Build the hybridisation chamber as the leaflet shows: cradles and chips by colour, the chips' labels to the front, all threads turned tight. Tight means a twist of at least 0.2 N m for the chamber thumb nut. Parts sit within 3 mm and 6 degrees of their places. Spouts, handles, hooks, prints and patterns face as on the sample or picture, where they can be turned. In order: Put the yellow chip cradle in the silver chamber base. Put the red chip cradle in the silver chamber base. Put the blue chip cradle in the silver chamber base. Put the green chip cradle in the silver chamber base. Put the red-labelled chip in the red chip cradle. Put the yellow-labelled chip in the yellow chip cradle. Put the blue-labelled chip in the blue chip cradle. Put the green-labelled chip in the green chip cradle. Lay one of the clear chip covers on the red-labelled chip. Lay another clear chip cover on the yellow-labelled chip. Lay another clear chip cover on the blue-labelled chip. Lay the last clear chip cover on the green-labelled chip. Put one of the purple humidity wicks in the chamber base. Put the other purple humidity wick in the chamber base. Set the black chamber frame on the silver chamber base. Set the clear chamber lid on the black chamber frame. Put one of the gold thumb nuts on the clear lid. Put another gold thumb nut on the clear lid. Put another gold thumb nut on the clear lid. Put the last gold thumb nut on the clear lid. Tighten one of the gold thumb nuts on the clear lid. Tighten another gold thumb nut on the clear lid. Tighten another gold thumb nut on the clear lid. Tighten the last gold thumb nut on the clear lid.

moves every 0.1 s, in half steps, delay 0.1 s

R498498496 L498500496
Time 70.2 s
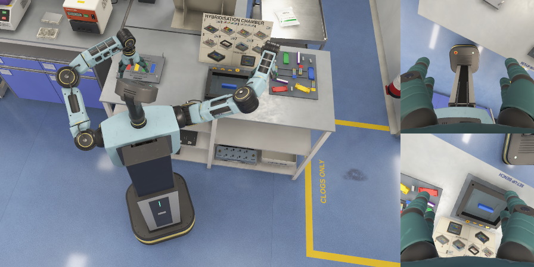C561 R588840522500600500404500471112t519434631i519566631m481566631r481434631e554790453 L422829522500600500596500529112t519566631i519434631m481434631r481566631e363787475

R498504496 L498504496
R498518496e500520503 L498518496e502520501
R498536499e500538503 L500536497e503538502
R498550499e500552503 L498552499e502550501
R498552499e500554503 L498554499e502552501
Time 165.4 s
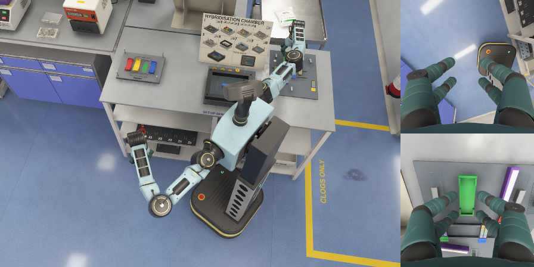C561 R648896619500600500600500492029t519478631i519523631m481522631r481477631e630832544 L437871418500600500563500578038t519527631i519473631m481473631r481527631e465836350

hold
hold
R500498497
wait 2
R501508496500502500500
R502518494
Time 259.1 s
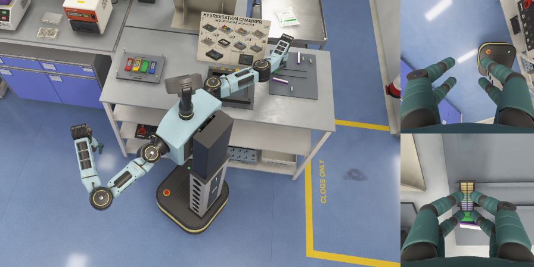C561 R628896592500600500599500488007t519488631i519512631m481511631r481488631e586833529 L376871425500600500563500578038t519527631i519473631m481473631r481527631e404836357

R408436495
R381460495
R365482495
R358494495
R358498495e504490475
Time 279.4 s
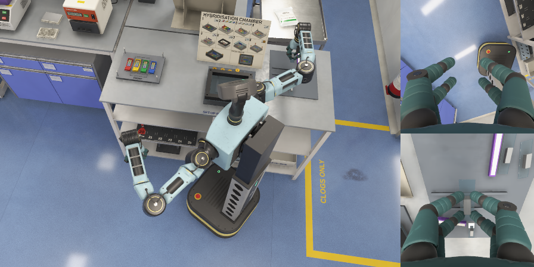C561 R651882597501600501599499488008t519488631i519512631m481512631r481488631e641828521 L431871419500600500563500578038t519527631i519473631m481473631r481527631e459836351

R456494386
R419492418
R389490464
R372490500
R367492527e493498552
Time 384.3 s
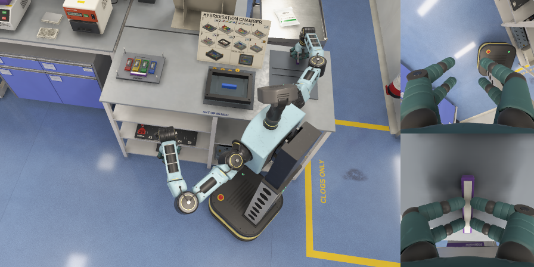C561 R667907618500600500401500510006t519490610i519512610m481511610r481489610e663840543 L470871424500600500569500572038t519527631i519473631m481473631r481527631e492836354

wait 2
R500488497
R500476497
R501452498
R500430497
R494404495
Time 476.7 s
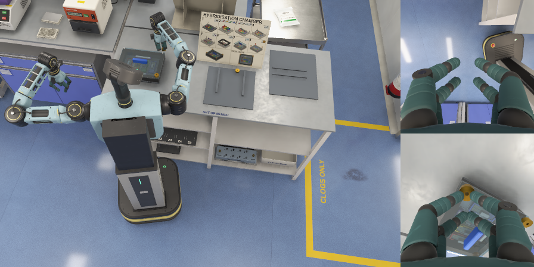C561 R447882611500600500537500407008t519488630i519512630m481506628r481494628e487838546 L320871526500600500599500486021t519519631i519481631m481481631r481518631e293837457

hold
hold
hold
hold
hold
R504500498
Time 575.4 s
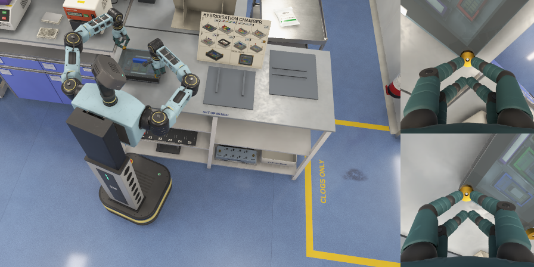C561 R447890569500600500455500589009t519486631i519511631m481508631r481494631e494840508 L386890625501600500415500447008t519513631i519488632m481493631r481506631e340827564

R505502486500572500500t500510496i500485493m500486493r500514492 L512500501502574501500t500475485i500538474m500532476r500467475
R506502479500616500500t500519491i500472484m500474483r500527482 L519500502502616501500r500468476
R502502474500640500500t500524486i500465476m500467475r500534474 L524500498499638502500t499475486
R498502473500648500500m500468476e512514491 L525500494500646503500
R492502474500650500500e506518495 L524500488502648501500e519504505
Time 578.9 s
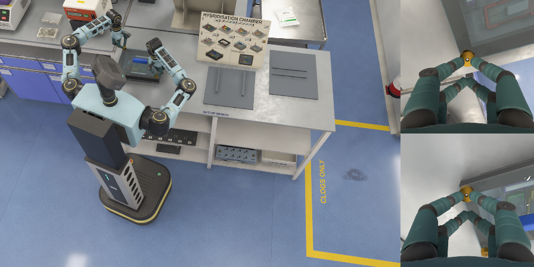C561 R445890571500600500410500544007t518487630i519511631m481506630r481496630e488851510 L384890623500600500456501410008t520512631i519488632m481495630r481504630e336832564

hold
R501500498500494500500 L501498498500498500500
hold
hold
hold
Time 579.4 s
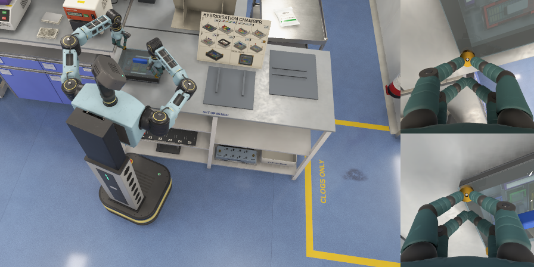C561 R445890571500600500412500547007t518487630i519511631m481506630r481496630e489851510 L385890623501600501456501410008t520512631i519488632m481495630r481504630e336832564

hold
R503500500t500522488i500468479m500472480r500529479 L502500497t499477487i500534477m500528480r500472479
R503502500501498498500t500511495i500482491m500486492r500513491 L502500497499498502500t499488494i500520489m500513491r500487491
R502500501501496498500t500499499i500501498m500505499r500493499 Lt499501499i500501498m500494500r500507500
R502500501501492498500t500494501i500508500m500512501r500486501 L502498497499492502500t499506500i500493499m500487501r500514501
R500498503500476500500t500493501i500509501 L502496494500476500500t499507501i500492500
R496496499500458500500 L498494489500454500500
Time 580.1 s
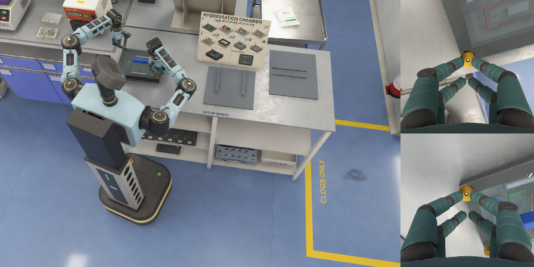C561 R445890571500600500410500544013t518485630i519514630m481512630r481488630e488851510 L385890624500600500459500409013t519515631i519486631m481488630r481512630e336832564

R491494498500444500500i500503501 L498492483500420500500t500502500i500497500
R490494497500438500500t501500500r500498500 L497494478500390500500
R491496498500434500500t500501500 L501494476500370500500
R491498498500434500500m500501500r500499500 L505496476500362500500
R490500497500434500500 L513498477500360500500
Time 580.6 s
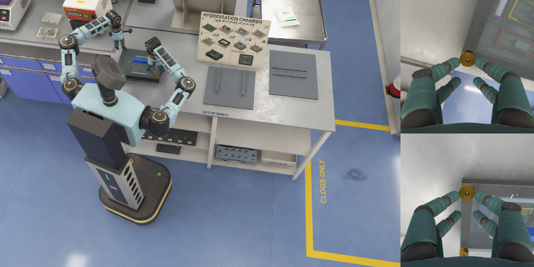C561 R443889572500600500400500503021t519481631i519519631m481518631r481482631e487849511 L385889620500600500526500404021t519519631i519481631m481482631r481518631e333832563

R491500496502434501500 L516500479500360500500e503492500
R489502494502434501500 L518502483500360500500
R492502494500438500500t500505500i500494500m500496500r500505500 L518504486500366500500t500495500i500504500m500504500r500495500
R494504495500450500500 L514504491500400500500
R496502495500466500500t500505500i500494500m500496500r500505500 L509502494500440500500i500504500m500504500
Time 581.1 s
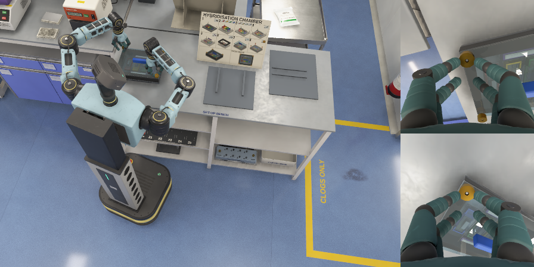C561 R441890571500600500410500456017t518484631i519516631m481517631r481484631e487848511 L388890617500600500596500471018t519517631i519483631m481483631r481517631e333831563

R498502496t500505500i500494500m500496500r500505500 L505500496500472500500t500495500i500504500m500504500r500495500
Rt500505500i500494499m500496500r500505500 Lt500495500i500504500m500504500r500495500
Rt500506500i500493499m500496500r500505500 Lt500495500i500504500m500504500r500495500
Rt500501499i500493499m500496500r500505500 Lt500501500i500499500m500504500r500495500
Rt500501499i500498499m500496500r500505500 L500500497t500501500m500504500r500495500
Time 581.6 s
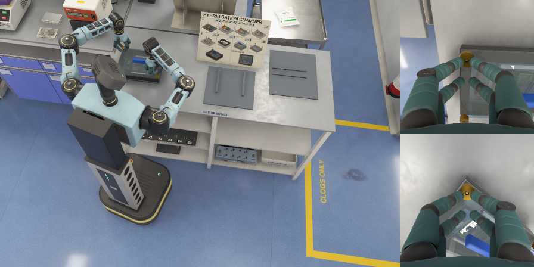C561 R441890571500600500415500447009t518488632i519513632m481511631r481491631e487847511 L389890617500600500599500489009t519511632i519486631m481489631r481510631e334831563

Rm500496500r500505500 Lm500504500r500495500
Rm500496500 L497500498500516500500m500504500
Rm500495500 L494500498500544500500m500505500
Rt500510496i500485494m500487494r500513493 L490500500500568500500t500491496i500513495m500512494r500487493
Rt500519491i500472484m500475484r500526483 L489500502500582500500t500482491i500526487m500525485r500475484
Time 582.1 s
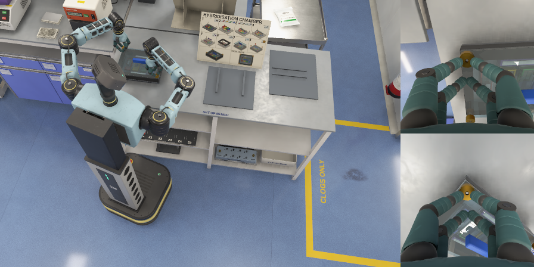C561 R440890571500600500415500447009t519487631i519512631m481507632r481494632e487848511 L388890617500600500597500475010t519512631i519486631m481493632r481506632e333831563

Rt500525486i500463475m500467475r500534474 L488500506500586500500t500475486i500535478m500533475r500465474
L488500506500588500500
L490500510500588500500r500467475
L492500511500588500500
L492500511502590501500
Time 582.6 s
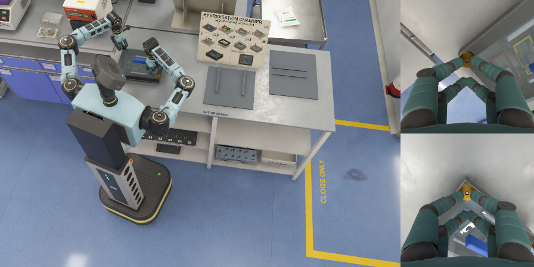C561 R441890571500600500415500447009t518488631i519512631m481505630r481496631e487848511 L385890619500600499558499418007t521511631i519488630m481494630r481504630e333832563

L493500510502590501500
L494500511502590501500
L496500512500588500500
L499500512500578500500e516494502
R501500498500500500500 L502498494500474500500e503498500
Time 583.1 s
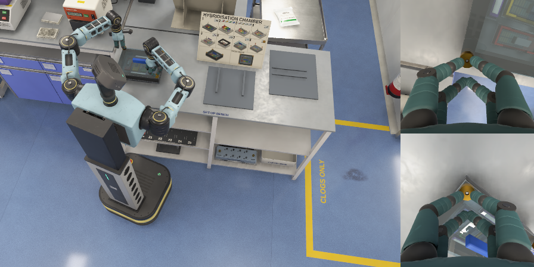C561 R441890571500600500415500447009t518487631i519512631m481505630r481496631e487848511 L385890621500600499504499400007t521511631i519488630m481494630r481504630e334833563

hold
hold
L496498495
hold
R501500498501506498500 L494498498502506501500
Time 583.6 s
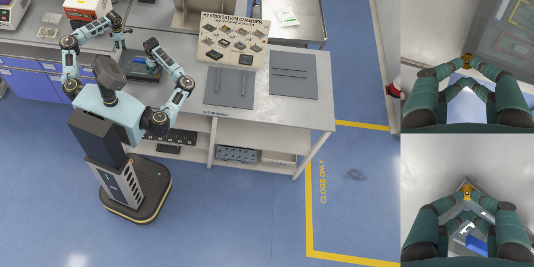C561 R441890571500600499415500447009t518488631i519512631m481505630r481496631e487848511 L385890620501600500520499402007t518511631i519488631m481494630r481504630e334832563

R503500500501518498500 L490500500500520503500
R504500501501528498500 L489500504500534503500
R504500501500534500500 L489500504500542503500
R504500501500528500500 L491500506502536501500
R502500501501518498500 L492500504502522501500
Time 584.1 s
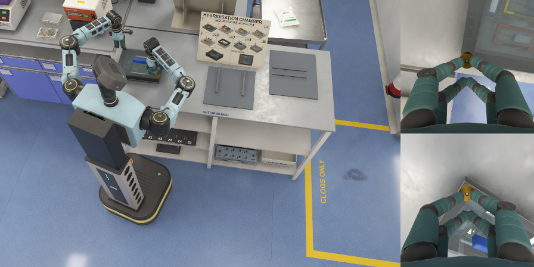C561 R441890571500600499409500460008t517488631i519512631m481505630r481496631e487848511 L385890621500600500500500400007t521511631i519487631m481494630r481504630e334833563

R500500500501510498500
hold
hold
hold
R503498500500522500500
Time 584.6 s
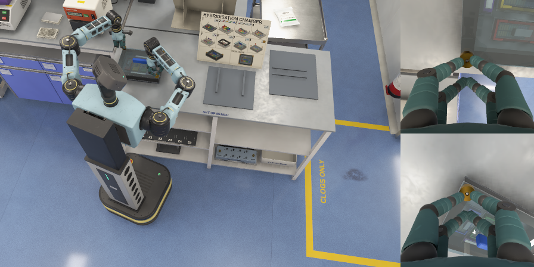C561 R442890571500600499406500465008t517488631i519512631m481505630r481496631e487848511 L384890621500600500494500400008t522511631i519487631m481494630r481504630e334833563

R506498502500544500500
R509498502501558498500
R507498500501560498500
R506498499501544498500
R503498500501526498500
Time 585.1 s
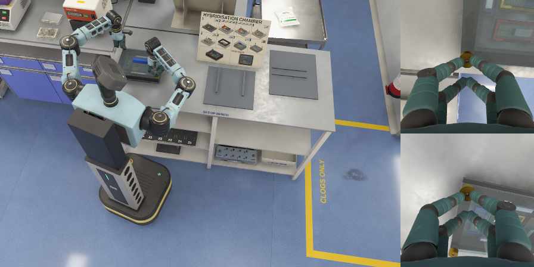C561 R443890571500600499400500495007t517489631i519512631m481505630r481496631e487849511 L384890621500600500494500400008t522511631i519487631m481494630r481504630e334833563

hold
hold
hold
R500500500m500469477 L496500499500504500500m500531477
R498500499t502517491i500472484m500478485r500523484 L497500500500506500500t497482490i500526485m500522485r500477484
Rt502504497i500491495m500497496r500503496 Lt497496497i500509495m500503496r500498496
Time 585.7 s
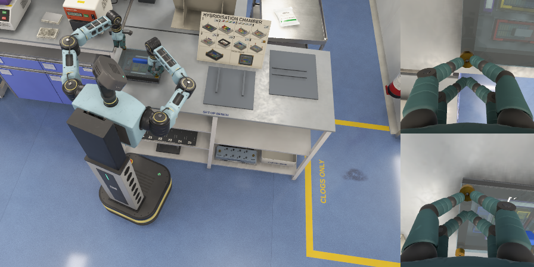C561 R443890571500600500400500502007t516489631i519512631m481505630r481496631e487849511 L384890621500600500493500400008t522511631i519487631m481494630r481504630e334833563

Rt502494500i500505499m500512500r500487500 Lt497506500i500495500m500488500r500513500
Rt501492501i500508500m500513501r500485501 L498498499t498508500i500493500m500487501r500515501
R498498499t501491502i500509501 L498496496t498508501i500492501
R500496497t501496501i500505501r500493501 L501494496t498506501i500495501r500507501
Lt499502501
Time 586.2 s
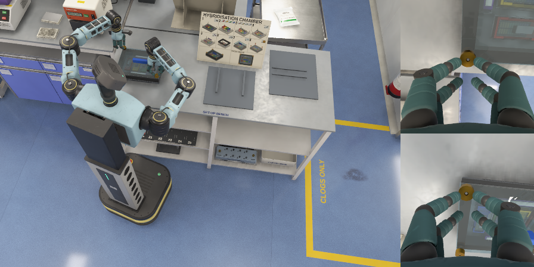C561 R443890572501600500400501503022t518480631i519519631m481517631r481482631e487849511 L384890622500600500491500400022t519519631i519481631m481482631r481517631e334833563

Lt500499500
hold
hold
R501490498t500495500i500506500m500506500r500494500 L500484497t500506500i500494500m500493500r500507500
R502478497t500489500i500511500m500512500r500488500e502478501 L499468494t500511500i500489500m500488500r500512500
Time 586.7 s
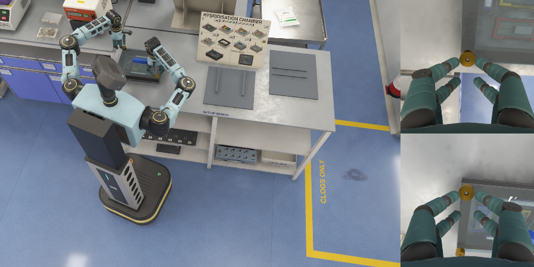C561 R443890572501600500400501503023t519480631i519519631m481519631r481481631e487849511 L384890622500600500491500400023t519519631i519480631m481481631r481519631e334833563

R505466494e507466500 L493446482
R507458490e512462497 L487432465
R512450487e516460495 L476430436
R519442482e522456491 L464434415m500499500
R529440475e532448487 L455444398
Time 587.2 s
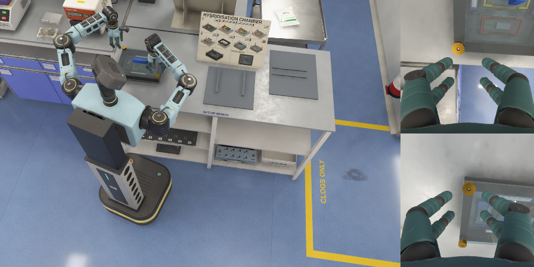C561 R445880570501600500400501503045t519469631i519530631m481531631r481469631e490841510 L381877613500600501491501400044t519530631i519470631m481469631r481531631e325827560

R537438468e542436474 L452452388
R543442463499500502500e547442468 L452456385
R547444461e541452469 L453460384
R547450461e542464464 L452460385
R545456464e537464465 L452462388
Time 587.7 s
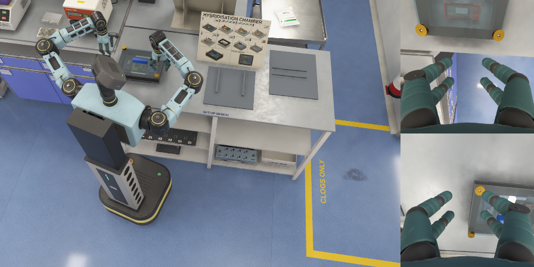C561 R453869564500600500400500503045t519469631i519530631m481531631r481469631e498831505 L371868592500600502491502400045t519530631i519469631m481469631r481531631e310826551

R538466466500500500500e531468469 L454466395
R532476471e525480474 L459476406
R524488478e519494482 L470488430
R521496483 L481502453
R513500490 L491506473
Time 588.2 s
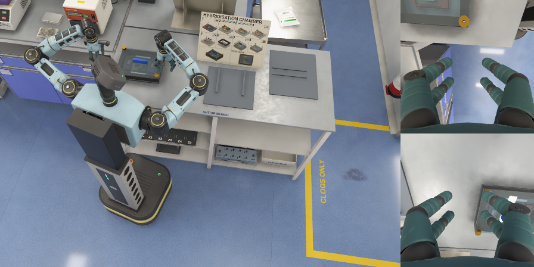C561 R460864558500600500400500503045t519469631i519530631m481531631r481469631e506826498 L362863573500600501491501400045t519530631i519469631m481469631r481531631e297829539

hold
hold
hold
hold
hold
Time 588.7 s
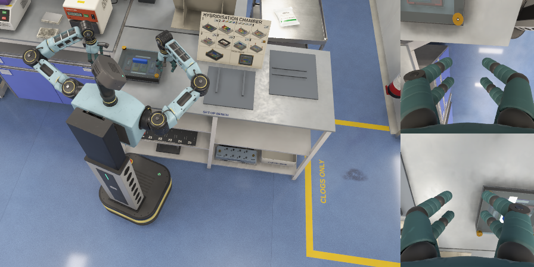C561 R461864557500600500400500503045t519469631i519530631m481531631r481469631e506826498 L362864571500600500491500400045t519530631i519469631m481469631r481531631e296830538

hold
hold
hold
hold
hold
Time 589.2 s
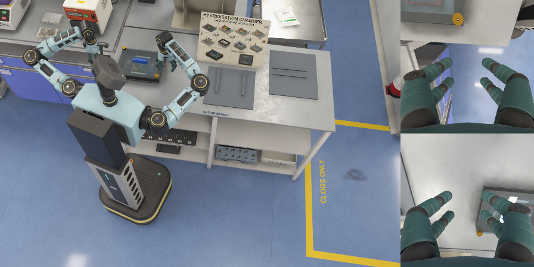C561 R461864557500600500400500503045t519469631i519530631m481531631r481469631e506826498 L362864571500600500491500400045t519530631i519469631m481469631r481531631e296830538

done
